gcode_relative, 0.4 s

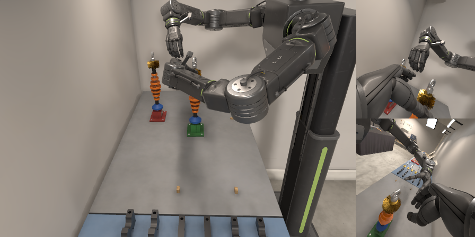R 469 -101 370, -23 5 -97, 8 100 4, 17, tips 13 25 104, 17 54 105, 3 54 105, -10 55 102, -23 56 92. L 444 -3 345, -57 -71 -40, -70 68 -22, 81, tips 13 10 103, 18 -87 105, 3 -89 105, -10 -90 103, -23 -88 86. Base. Camera 412 975 663, 7 -87 -49, -100 -5 -4

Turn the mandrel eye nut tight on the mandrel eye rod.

T1 G91 G1 X-15.1 Y10.5 Z15.1 A-3.7 B-5.3 C14.7 S16.9
T2 G91 G1 X0.0 Y1.4 Z-25.8 A-3.7 B12.4 C9.0 S80.6
